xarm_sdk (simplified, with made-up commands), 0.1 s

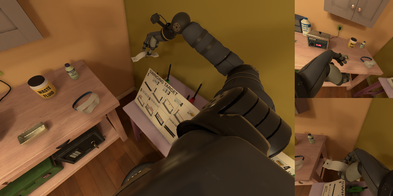R 536 -399 344, 15 45 -88, 95 -32 0, 18, tips 16 24 124, 15 70 125, 6 45 62, -10 43 56, -22 42 51. L 427 331 277, 20 -79 -58, -97 -25 1, 38, tips 15 -20 124, 24 -73 126, 6 -73 125, -10 -40 66, -21 -39 59. Base. Head -40 54. Camera 105 -47 710, 44 -37 -81, -64 -76 0
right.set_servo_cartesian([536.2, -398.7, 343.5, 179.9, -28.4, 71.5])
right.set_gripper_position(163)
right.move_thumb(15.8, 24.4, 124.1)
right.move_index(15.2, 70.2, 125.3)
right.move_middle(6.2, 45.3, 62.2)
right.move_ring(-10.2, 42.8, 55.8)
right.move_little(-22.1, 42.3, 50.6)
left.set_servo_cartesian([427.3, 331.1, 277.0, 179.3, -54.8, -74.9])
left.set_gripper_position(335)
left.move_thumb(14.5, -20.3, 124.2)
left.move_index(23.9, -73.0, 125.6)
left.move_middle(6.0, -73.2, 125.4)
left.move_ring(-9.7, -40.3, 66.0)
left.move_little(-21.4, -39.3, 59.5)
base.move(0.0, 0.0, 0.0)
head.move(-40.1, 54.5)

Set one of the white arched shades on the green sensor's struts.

right.set_servo_cartesian([535.5, -405.7, 342.5, 179.7, -28.9, 72.1])
right.set_gripper_position(26)
right.move_thumb(16.9, 32.3, 122.9)
right.move_index(16.1, 62.0, 123.7)
right.move_middle(6.3, 44.5, 62.9)
right.move_ring(-10.6, 42.3, 55.7)
right.move_little(-21.7, 42.3, 50.5)
left.set_servo_cartesian([427.9, 331.4, 276.6, 179.3, -54.8, -74.8])
left.set_gripper_position(336)
left.move_thumb(14.2, -19.6, 124.2)
left.move_index(23.9, -73.0, 125.5)
left.move_middle(5.8, -73.2, 125.5)
left.move_ring(-9.8, -40.5, 66.0)
left.move_little(-21.2, -39.3, 59.1)
